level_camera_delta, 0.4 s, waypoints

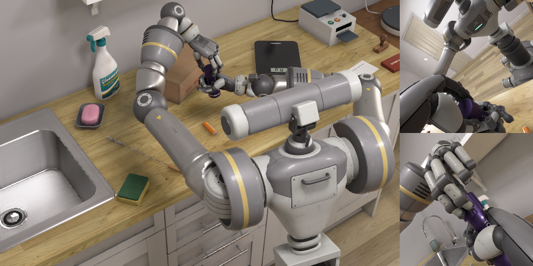R -10 1127 1436, -80 14 -58, -59 -29 75, 0, tips 1 48 93, 15 33 77, 5 32 62, -6 22 59, -14 24 65. L 21 1077 1464, 19 98 6, -82 12 55, 26, tips 12 -20 104, 20 -58 105, 5 -60 105, -8 -34 54, -18 -33 49. Camera 1335, 0 67 74, 100 1 0

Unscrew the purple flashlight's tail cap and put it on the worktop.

R500500500500500500500t508526480i499498498m500496497r498501494l501499494 L501499499484420495484t502478493i499510498m499510497r500500497l501500497
